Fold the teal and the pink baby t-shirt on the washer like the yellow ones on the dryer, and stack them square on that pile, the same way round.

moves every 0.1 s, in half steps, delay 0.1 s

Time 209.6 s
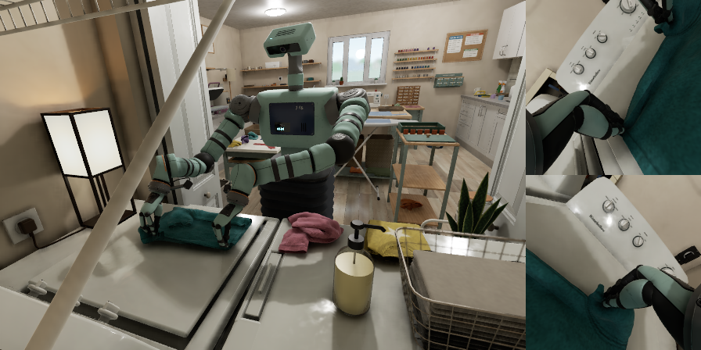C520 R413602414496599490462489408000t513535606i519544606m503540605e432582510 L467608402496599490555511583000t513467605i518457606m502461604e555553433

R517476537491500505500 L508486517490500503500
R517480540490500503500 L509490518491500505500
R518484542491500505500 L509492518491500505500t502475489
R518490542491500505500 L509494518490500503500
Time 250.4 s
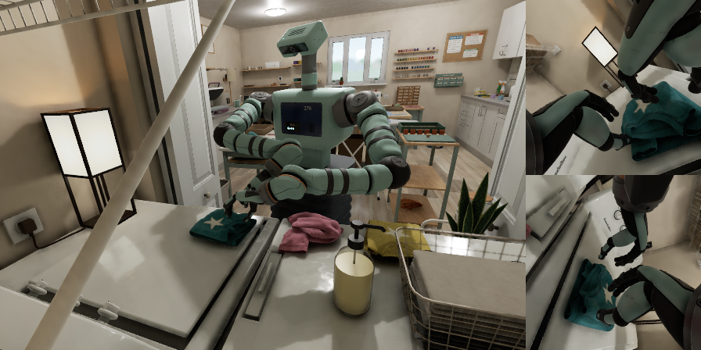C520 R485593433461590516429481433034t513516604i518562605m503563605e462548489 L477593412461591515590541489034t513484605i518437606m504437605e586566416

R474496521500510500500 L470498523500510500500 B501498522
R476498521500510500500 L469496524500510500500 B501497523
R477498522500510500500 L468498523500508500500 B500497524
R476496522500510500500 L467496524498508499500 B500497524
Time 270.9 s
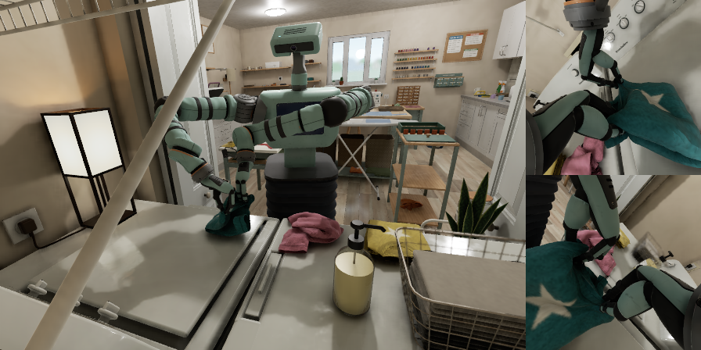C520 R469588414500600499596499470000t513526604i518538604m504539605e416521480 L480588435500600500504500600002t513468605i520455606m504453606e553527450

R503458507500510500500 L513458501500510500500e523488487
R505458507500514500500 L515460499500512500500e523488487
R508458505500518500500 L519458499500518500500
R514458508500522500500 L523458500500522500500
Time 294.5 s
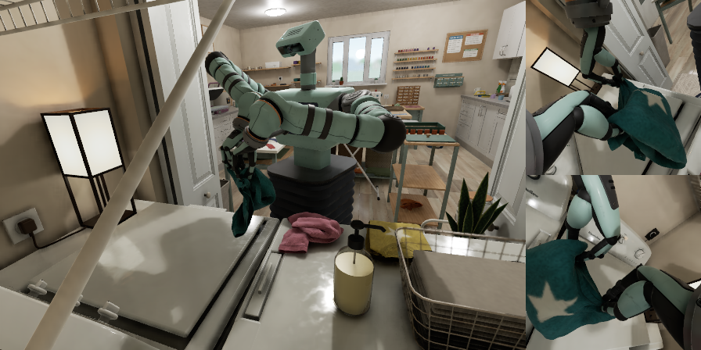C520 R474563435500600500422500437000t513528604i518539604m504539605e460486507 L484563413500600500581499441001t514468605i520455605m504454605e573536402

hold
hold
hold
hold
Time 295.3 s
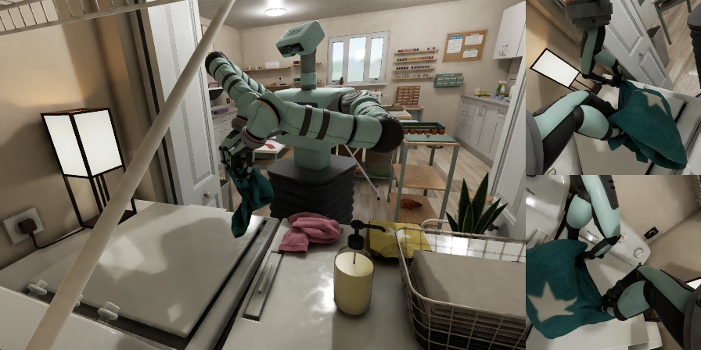C520 R473563434500600500422500437000t513528604i518539604m504539605e459486508 L484563413500600500581500441001t514468605i520455605m504454605e571536402

hold
hold
hold
hold
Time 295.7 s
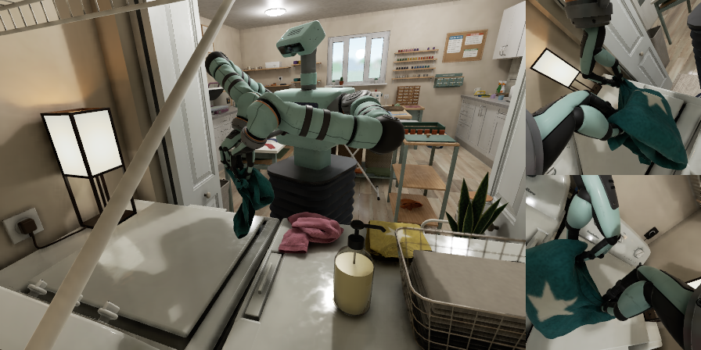C520 R474563434500600500422500437000t513528604i518539604m504539605e459486508 L484563413500600500581500441001t514468605i520455605m504454605e572536402

hold
hold
hold
hold
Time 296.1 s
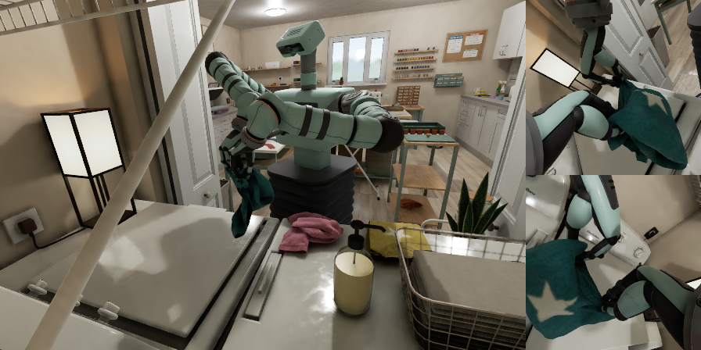C520 R474563434500600500422500437000t513528604i518539604m504539605e459486508 L484563413500600500581500441001t514468605i520455605m504454605e571536402

hold
hold
hold
hold
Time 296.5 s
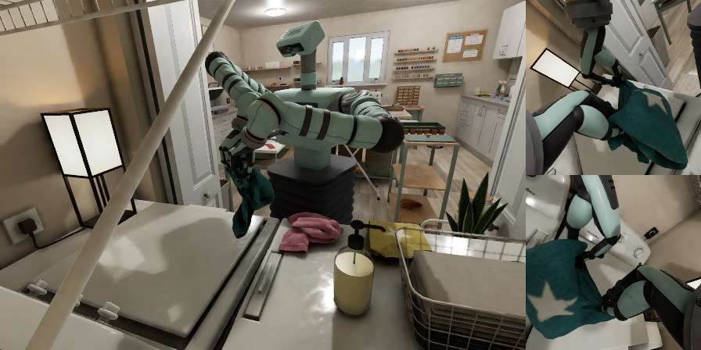C520 R474563434500600500422500437000t513528604i518539604m504539605e459486508 L484563413500600500581500441001t514468605i520455605m504454605e572536402

hold
hold
hold
hold
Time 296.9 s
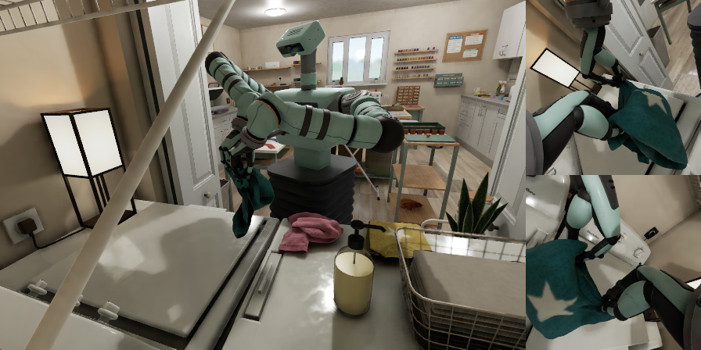C520 R474563434500600500422500437000t513528604i518539604m504539605e459486508 L484563413500600500581500441001t514468605i520455605m504454605e571536402

hold
hold
hold
hold
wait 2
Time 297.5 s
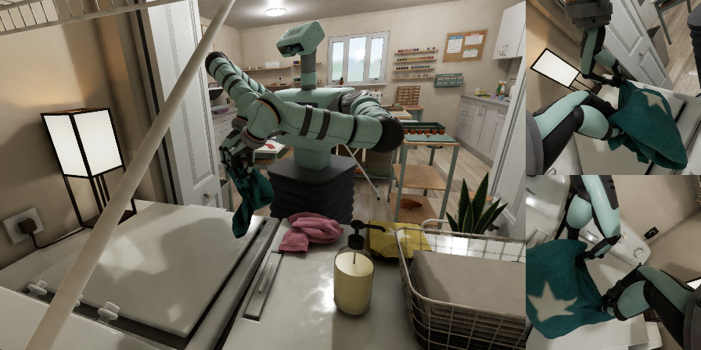C520 R474563434500600500422500437000t513528604i518539604m504539605e459486508 L484563413500600500581500441001t514468605i520455605m504454605e571536402

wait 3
R492498507500498500500 L492496507500498500500
R482498508 L484498512
R475498511500498500500 L479498513500498500500
R473498512500496500500 L478498515500496500500
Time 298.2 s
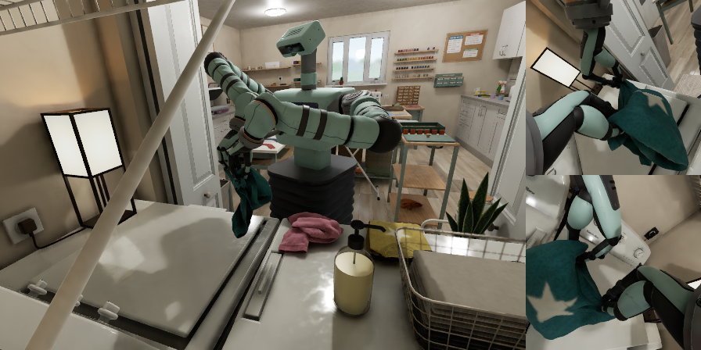C520 R471563435500600500423500436000t513528604i518539604m504539605e458486509 L482563414500600500581500442001t514468605i520455605m504454605e570536403

R473498512500496500500 L477498517500496500500
R473498512500496500500 L476498514498496499500
R473498512500496500500 L475500516500494500500
R470500513500496500500 L472500517499494502500
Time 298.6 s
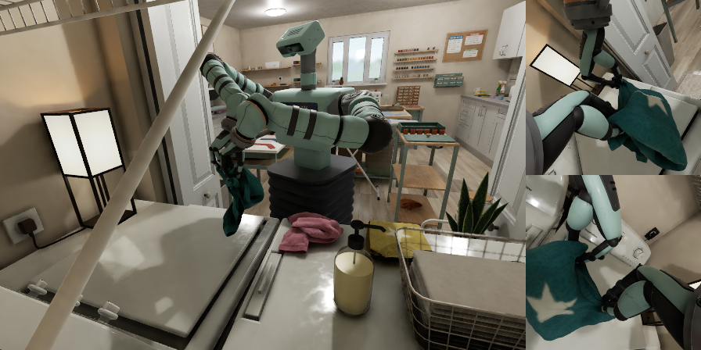C520 R465564437500600500425500434000t513528604i518539604m504539605e453487513 L476564417501600500583499445001t514468605i520455605m504454605e565536404

R468502512500494500500 L472502517499496502500
R468502512499494502500 L470502517500494500500
R465502513499494502500 L469502519500494500500
R464504514500494500500 L470504517500494500500
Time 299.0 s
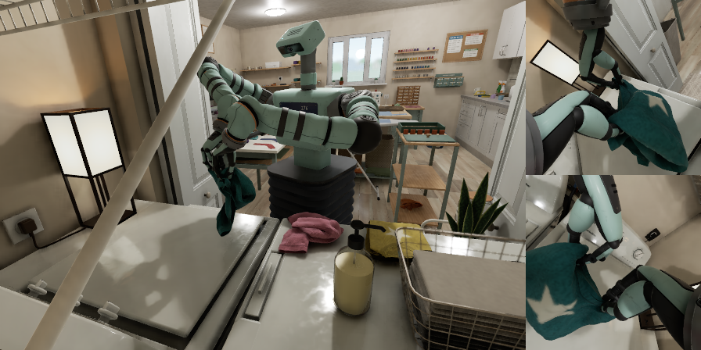C520 R458565439499600500428499431000t513528604i518539604m504539605e448489517 L469565420501600500586500449001t514468605i520455605m504454605e560536405

R464506514500494500500 L470506517499494502500
R465506513500494500500 L468506516499494502500
R465506513500494500500 L467508514500494500500
R464508512500494500500 L467508514500492500500
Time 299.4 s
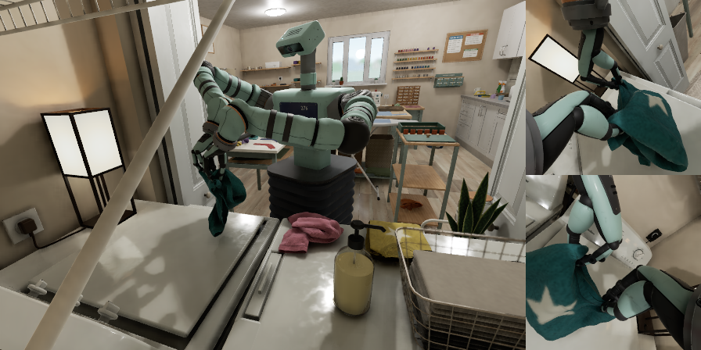C520 R450566441499600500431500428000t513528604i518539604m504539605e442492522 L462567423500600500588500452001t514468605i520455605m504454605e554537407

R464510512500494500500 L466510515499492502500
R464512512500494500500 L466512515499492502500
R465512513499492502500 L468514512500492500500
R465514513499492502500 L468516512500494500500
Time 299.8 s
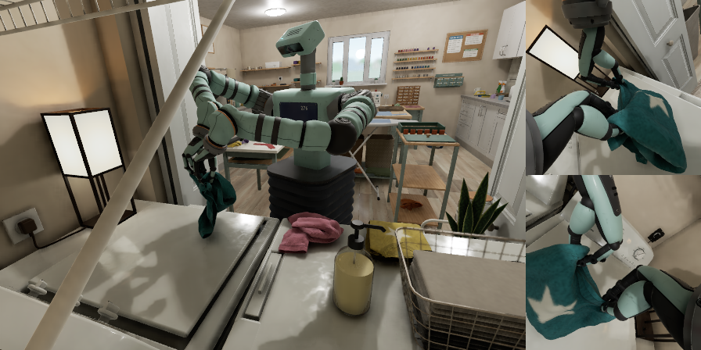C520 R441569443499600500435500424000t513528604i518539604m504539605e437495527 L454570426500600500591500458001t514468605i520455605m504454605e547538411

R464518512 L465522513
R464524512498498499500 L465534510
R465538510 L466546508
R463548509 L466552508
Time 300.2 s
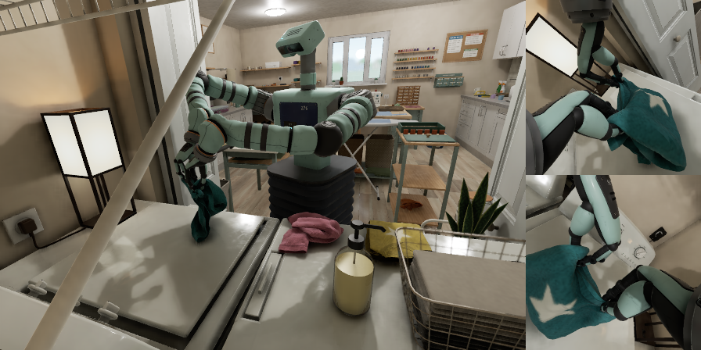C520 R433575445499600500437499422000t513528604i518539604m504539605e433500531 L446577428501600501591500460001t514468605i520455605m504454605e540540415

R469550510500502500500 L475548507
R480548507e494532490 L489540503
R495538502499498502500 L507530499499496502500
R509528496499492502500 L522524494499492502500
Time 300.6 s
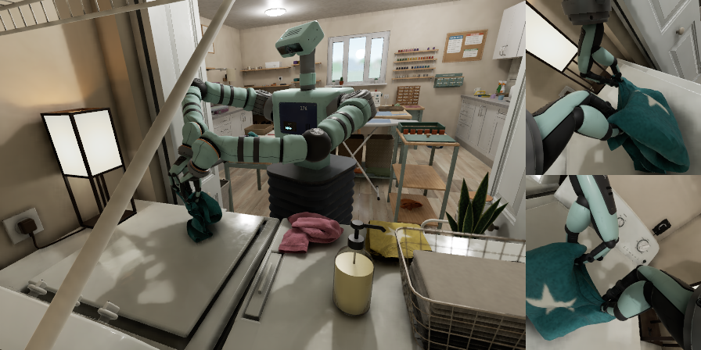C520 R427587447500600500437500422000t513528604i518539604m504539605e431507531 L441588429501600500592500460001t514468605i520455605m504454605e534545421

R525522489500490500500 L534518489499490502500
R533520482502490501500 L543516485500490500500
R538516478499490502500 L548514484500490500500
R543514476499490502500 L551514483500490500500
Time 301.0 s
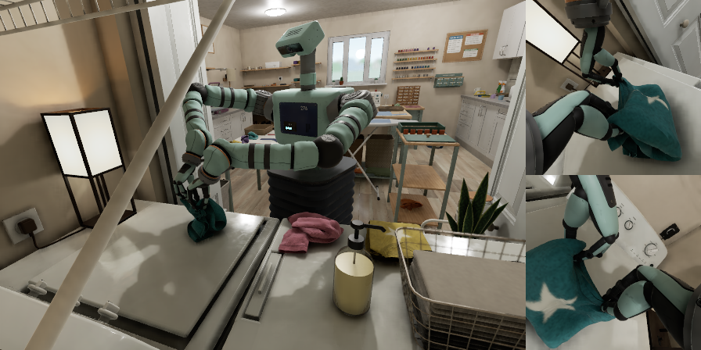C520 R432592444499600500443499418000t513528604i518539604m504539605e431511528 L448592426500600500594500467001t514468605i520455605m504454605e541549417

R542514478500490500500 L548512484501490498500
R541512480500490500500 L547512485501490498500
R543510481500490500500 L546510487500492500500
R545510482500490500500 L549510486500492500500
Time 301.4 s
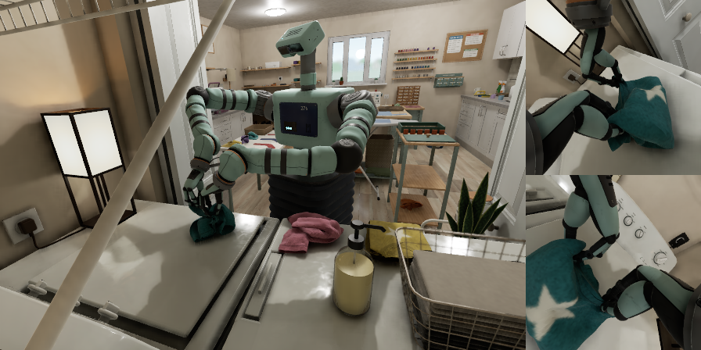C520 R440596438499600500449499414000t513528604i518539604m504539605e433515522 L458596423500600500597500474001t513468605i520455605m504454605e552552411

R545508482500490500500e517510470 L549508486500492500500
R547508483500492500500e517506473 L549508486498494499500
R544506483500492500500e517508473 L546506487499494497500
R538506485500492500500e516510477 L541506489501494498500
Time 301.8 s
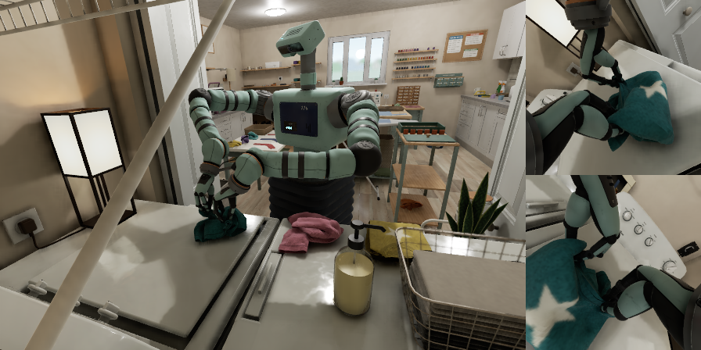C520 R450598434499600500455500411000t513528604i518539604m504539605e437517516 L469598419500600499598500480001t513468605i520455605m504454605e563553408

R528508486498494499500 L530508492500494500500
R521508487498494499500 L521508491500494500500
R510508487500494500500 L512510491501494498500
R502510485 L503510490
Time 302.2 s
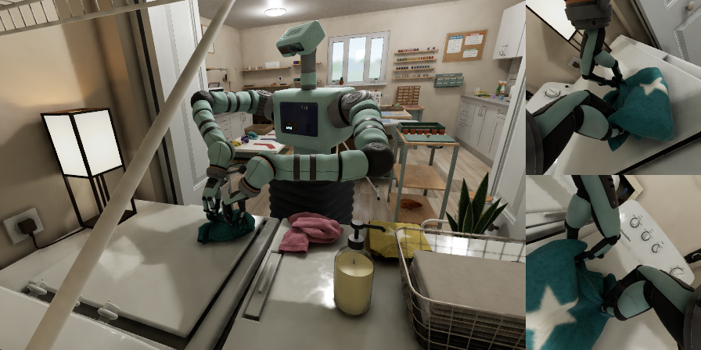C520 R456601430500600500459499409000t513528604i518539604m504539605e439519512 L475601417500600500599500485001t513468605i520455605m504454605e570554406

R495510481499498502500 L496510486500498500500
R491510479 L493510480
R490512476500498500500 L490510476
R489512475 L487512474
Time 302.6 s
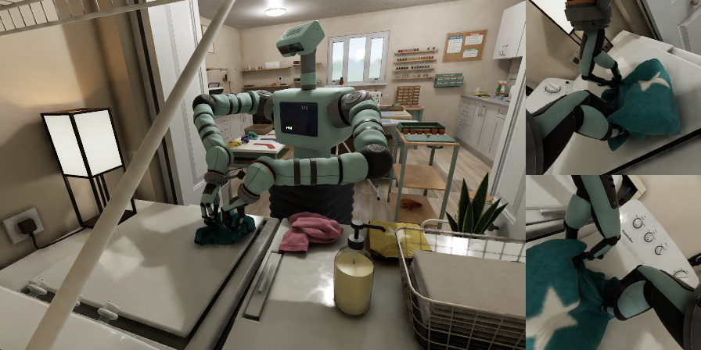C520 R454604425499600500461499408000t513528604i518539604m504539605e442522509 L473603412500600501599500486000t513468605i520455605m504454605e569555407

R484510475 L485510473498498499500
R483508477 L485510473
R484508479498498499500 L485508478
R483508481 L485506482
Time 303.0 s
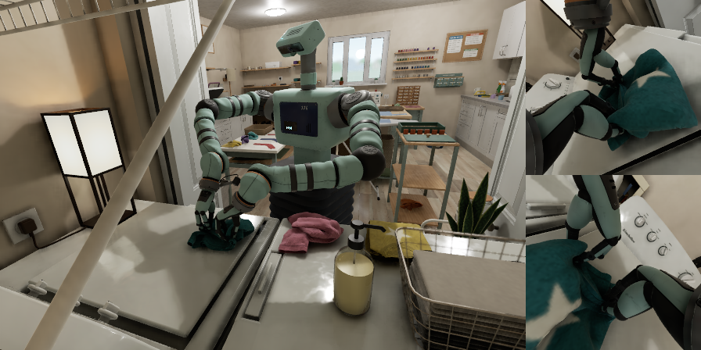C520 R451607419499600500461500408000t513528604i518539604m504539605e445527505 L470607406501600500599499487000t513468605i520455605m504454605e566556408

R490502490 L490502490
hold
R501496503499500502500
hold
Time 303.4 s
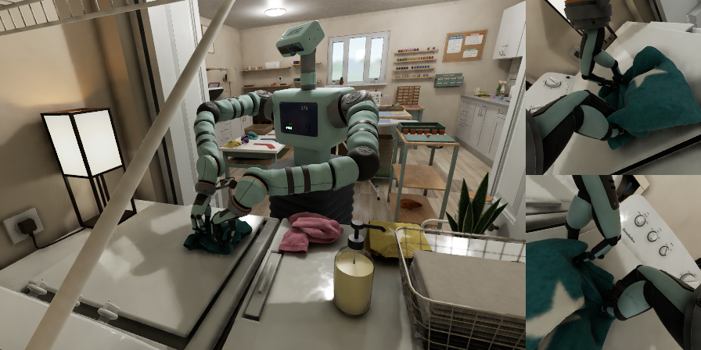C520 R449608417500600500462500408000t513528604i518539604m504539605e446529504 L468608404501600500599499487000t513468605i520455605m504454605e563556409

hold
hold
L501498503t502477489i496513493m500507496
Lt501489495i497504497m500500498
L501498503t500504499i499493500m500492500
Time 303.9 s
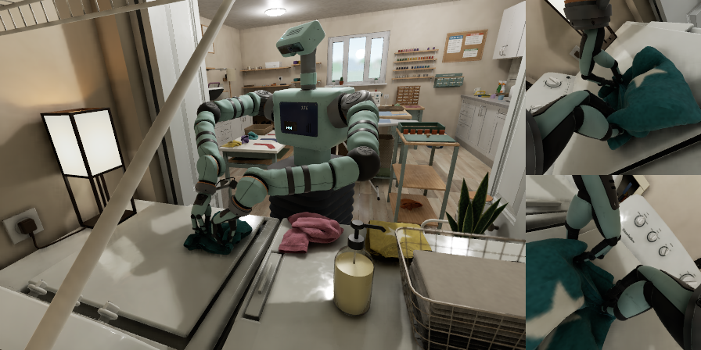C520 R449608417499600500462499408000t513528604i518539604m504539605e446529504 L468608404501600500599499487001t512468605i518455605m504454605e563557409

Lt501510500i501490500m500490500
Lt501512500i500490500m500491500
Lt500508500i500493500m500495500
Lt500503500i500498500m500499500
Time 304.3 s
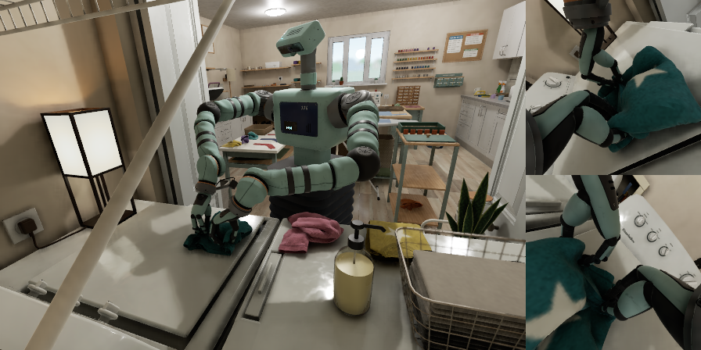C520 R449608417499600500462499408000t513528604i518539604m504539605e446529504 L468608404501600500599499487020t513477604i518444605m504444605e563557409

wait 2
L501498503t500499500
L501500503
hold
L501500503
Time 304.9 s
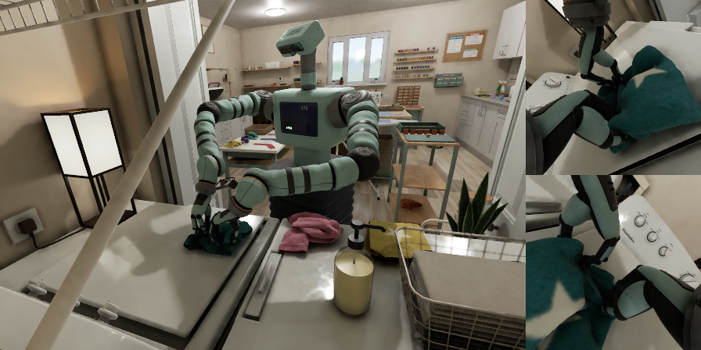C520 R449608417499600500462499408000t513528604i518539604m504539605e446529504 L468608404501600500599499487022t513478604i518443605m504444605e563557409

hold
L501500503
hold
L501498503
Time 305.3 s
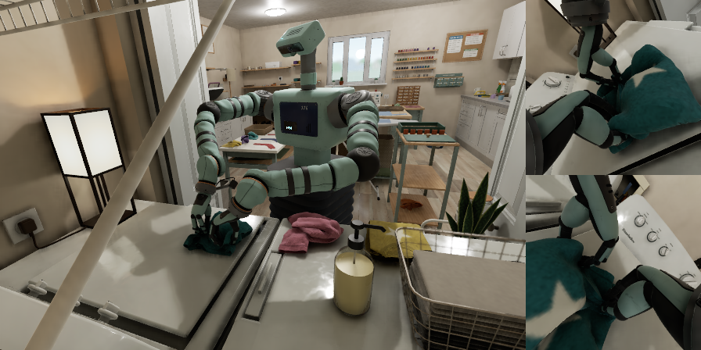C520 R449608417499600500462499408000t513528604i518539604m504539605e446529504 L468609404501600500599499487021t513477604i518443605m504444605e563557410

L501498503
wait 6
L502496505
hold
L501498503
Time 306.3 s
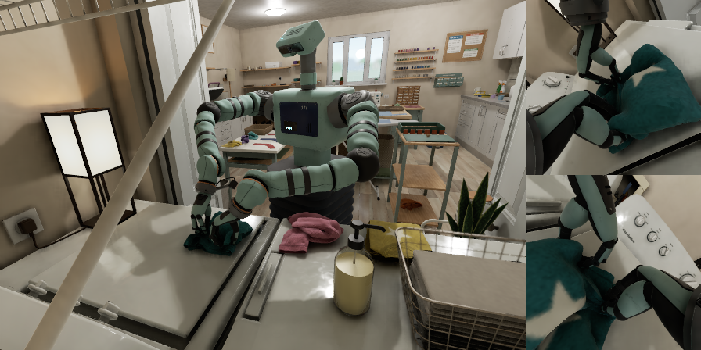C520 R449608417499600500462499408000t513528604i518539604m504539605e446529504 L468609404501600500599499487021t513477604i518443605m504444605e563557410

hold
L501494503
L501488503
L501482503
L501478503
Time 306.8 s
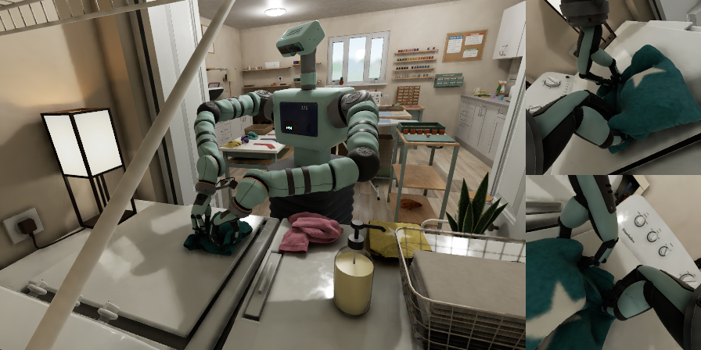C520 R449608417499600500462499408000t513528604i518539604m504539605e446529504 L468608404501600500599499487021t513477604i518443605m504444605e563557409

L501480503
L501482503
L501486503
hold
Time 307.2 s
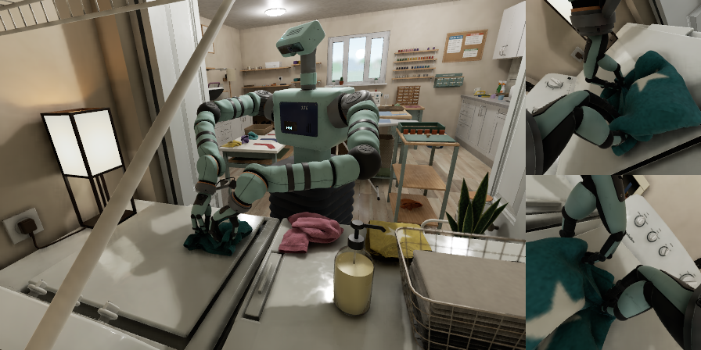C520 R449608417499600500462499408000t513528604i518539604m504539605e446529504 L468605404501600500599499487021t513477604i518443605m504444605e563555409

hold
hold
Lt500496500i500504500m500505500
hold
Lt500496500i500504500m500505500
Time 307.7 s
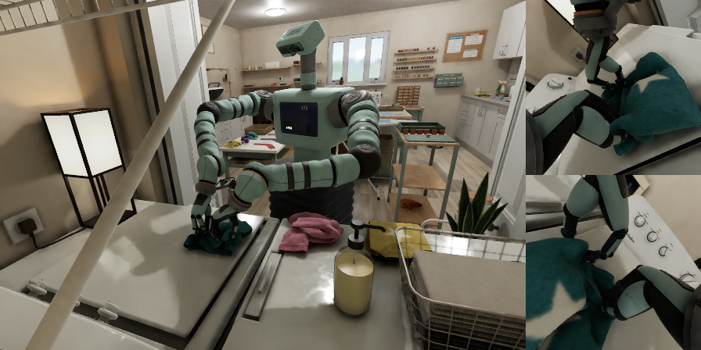C520 R449608417499600500462499408000t513528604i518539604m504539605e446529504 L468604404501600500599499487017t513476604i518445605m504446605e563555409

Lt500496500i500504500m500505500
Li500504500m500505500
Lt500496500i500504500m500505500
Lt500496500i500505500m500505500
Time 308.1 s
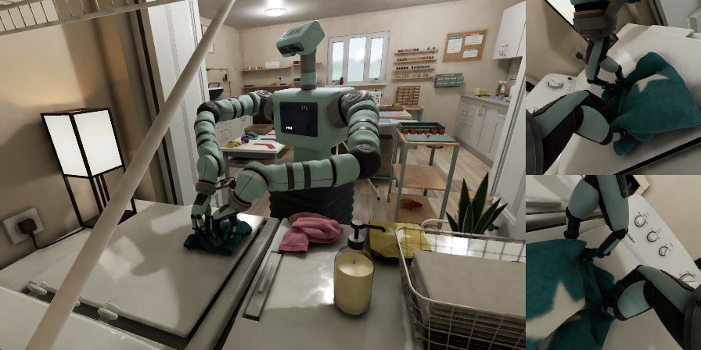C520 R449608417499600500462499408000t513528604i518539604m504539605e446529504 L468604404501600500599499487008t513472604i518450605m504452605e563555409

Lt500496500i500505500m500505500
Lt500496500i500505500m500505500
Lt500495500i500506500m500506500
Lt500494500i500506499m500507499
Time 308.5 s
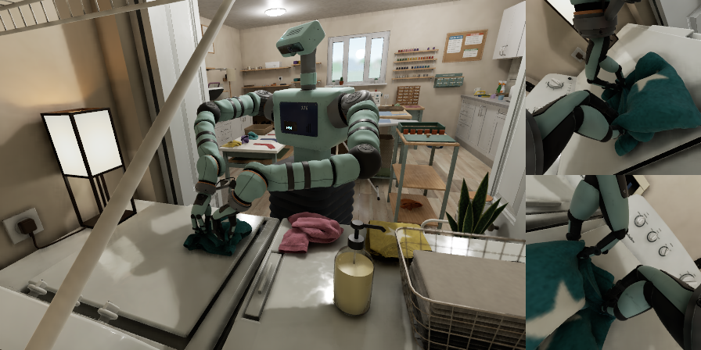C520 R449608417499600500462499408000t513528604i518539604m504539605e446529504 L468604404501600500599499487002t513469605i518454606m503456606e563555409

Lt500498499i499507498
Lt500490497m500506497
Lt502480493i498512495m501509495
Lt503471488i498517492m502511494
Lt503470486i498519491m502511493
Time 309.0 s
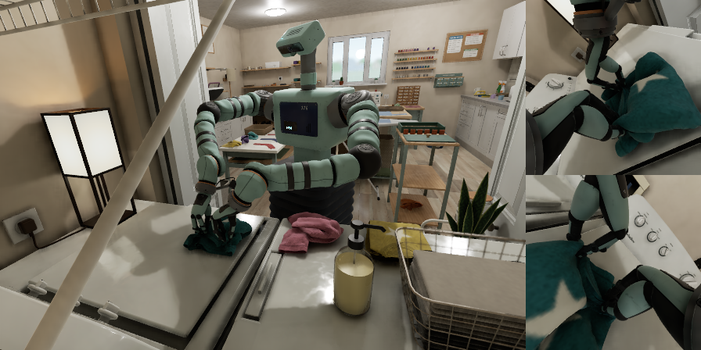C520 R449608417499600500462499408000t513528604i518539604m504539605e446529504 L468604404501600500599499487000t512470606i518457606m503459607e563555409

hold
Lt504471487
hold
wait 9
R502486505 L502486504
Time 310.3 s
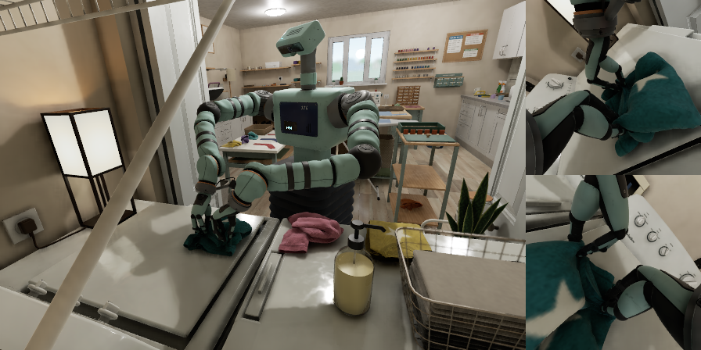C520 R449608417499600500462499408000t513528604i518539604m504539605e446529504 L468604404501600500599499487000t512469605i518457606m502459607e563555409

R503474506 L502474504
R503466506e497478501 L503466506
R503462506e498472503 L503462506
R504458509e496470507 L503460506
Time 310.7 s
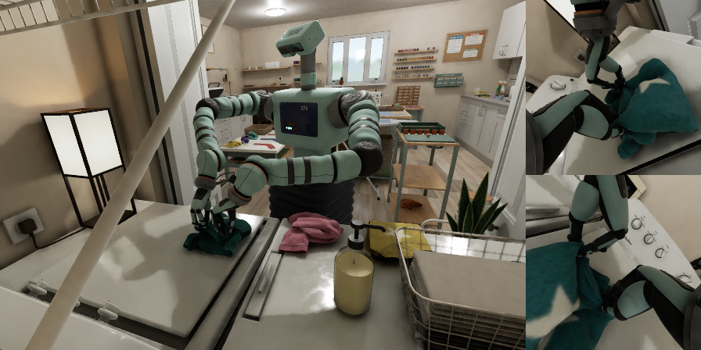C520 R449603417499600499462499408000t513528604i518539604m504539605e445526505 L469599405501600500599499487000t512469605i518457606m502459607e564553407

R502452508 L502454508
R502450508 L502452508
R502448508 L503450506
R501442507 L503446506501500503500
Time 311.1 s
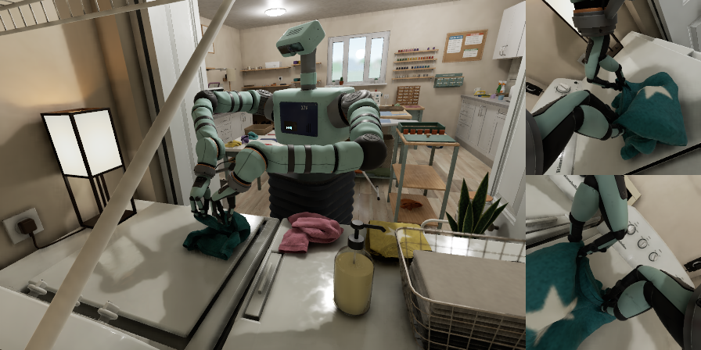C520 R450593419499600499462499408000t513528604i518539604m504539605e444519507 L469590406500600500599500487000t512469605i518457606m502459607e565548406

R501440507 L502442505
R502438505 L502440505
R502436505 L502438505
R501434507501500498500 L500436504
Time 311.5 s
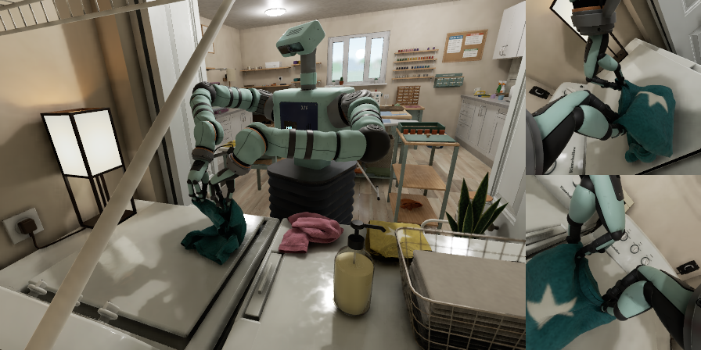C520 R450580419499600499462499408000t513528604i518539604m504539605e443511509 L469578406499600500599501487000t512469605i518457606m502459607e565542404

R501432507e504464509 L500434504
R499432506 L499434506
R499432506 L499434506
R497432505 L500434504
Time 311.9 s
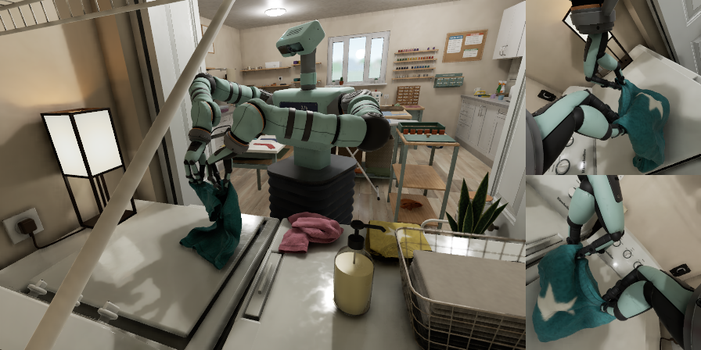C520 R450566420500600500462500408000t513528604i518539604m504539605e444503512 L469564407499600500599501487000t512469605i518457606m502459607e564534404

R497432505 L500434504
R497434505 L497436505
R497434505 L497436505
R497436505 L497438505
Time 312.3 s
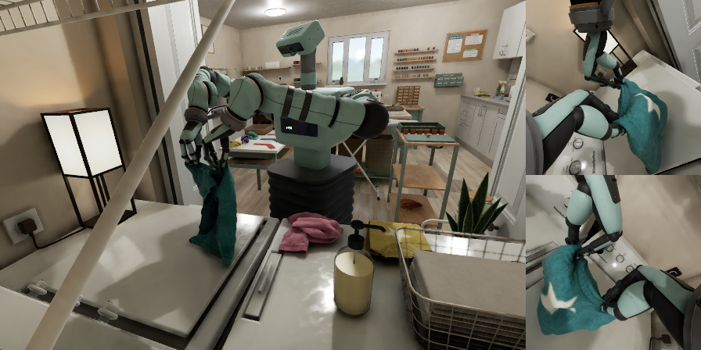C520 R449551421500600500462500408000t513528604i518539604m504539605e444497515 L468550407499600500599501487000t512469605i518457606m502459607e562527404

R497438505 L497442505
R495442504 L497444505
R495444504 L497446505
R497450505 L495450504
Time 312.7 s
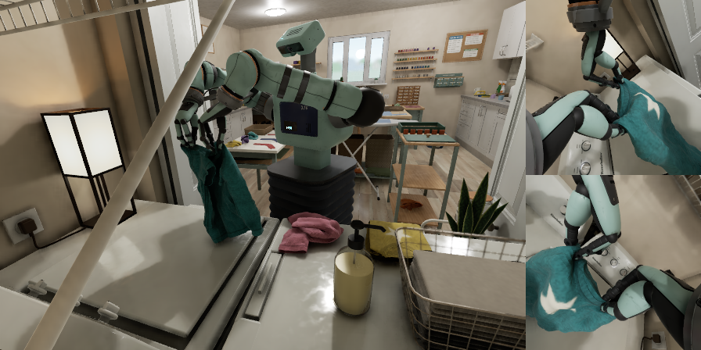C520 R448539421500600500462500408000t513528604i518539604m504539605e445492517 L468538408499600500599501487000t512469605i518457606m502459607e560520405

R497452505 L495454504
R495456504e513484498 L497458505
R497460505e511488497 L498460503
R498464503e508494498 L498466503
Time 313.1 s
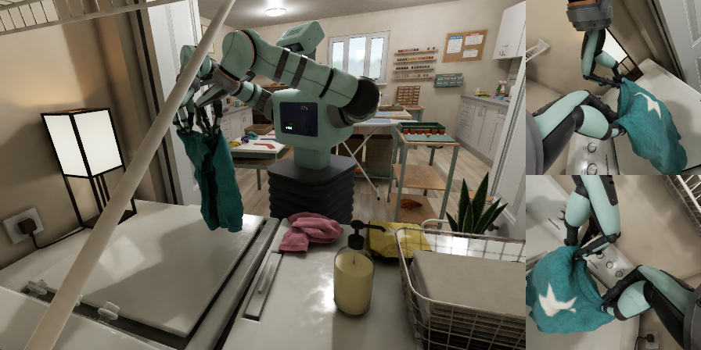C520 R447529421500600500462500408000t513528604i518539604m504539605e447489517 L466529408499600500599501487000t512469605i518457606m502459607e557514407

R498470503 L500472504
R500482504 L500482504
R501492503 L501492503
R501496503
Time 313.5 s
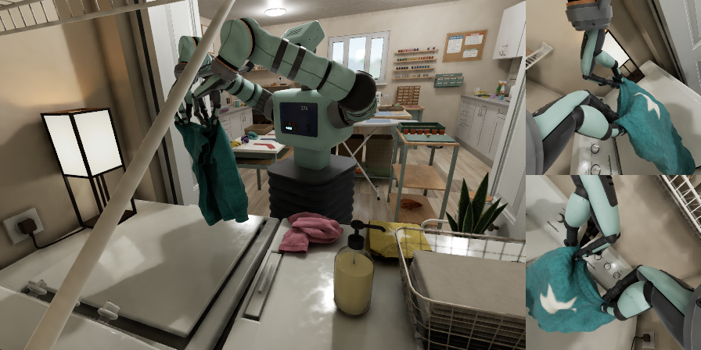C520 R446524421500600500462500408000t513528604i518539604m504539605e449487517 L466524408499600500599501487000t512469605i518457606m502459607e555511408

hold
hold
hold
hold
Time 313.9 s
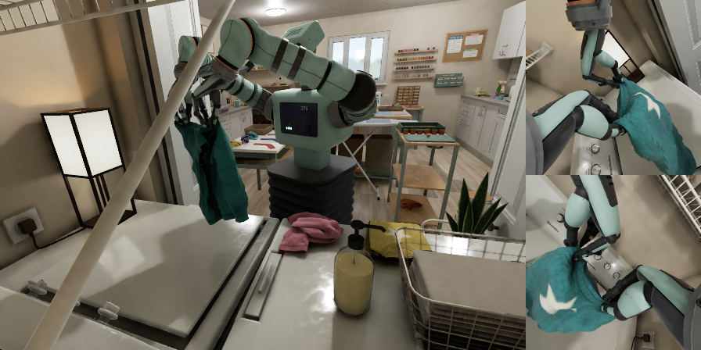C520 R446524421500600500462500408000t513528604i518539604m504539605e449487517 L466524408499600500599501487000t512469605i518457606m502459607e555511408

hold
hold
hold
hold
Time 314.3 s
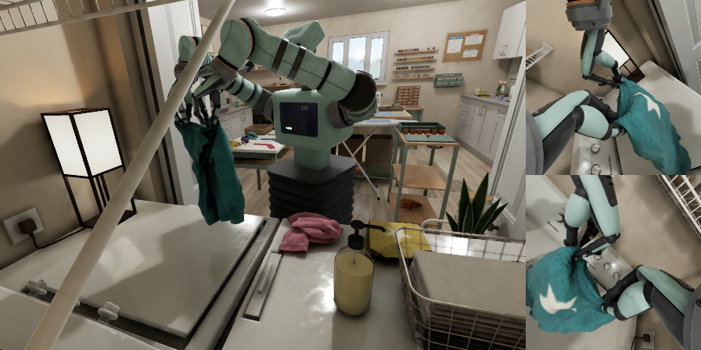C520 R446524421500600500462500408000t513528604i518539604m504539605e449487517 L466524408499600500599501487000t512469605i518457606m502459607e555511408

hold
B499502501
B493512505
B486524509
